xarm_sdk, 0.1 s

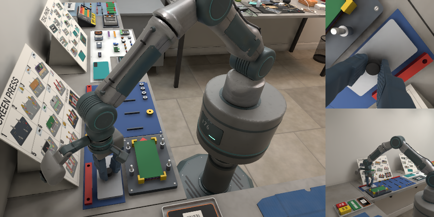R 655 94 24, 0 0 -100, 97 23 0, 23. Base. Camera 754 540 657, -41 -65 -64, -87 49 6
arm.set_servo_cartesian([654.8, 93.9, 24.1, 179.9, 0.3, 103.2])
arm.set_gripper_position(214)
base.move(0.0, 0.0, 0.0)

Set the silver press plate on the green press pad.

arm.set_servo_cartesian([651.9, 94.8, 51.5, 179.8, 0.3, 103.2])
arm.set_gripper_position(139)
base.move(-0.1, 0.2, 0.0)
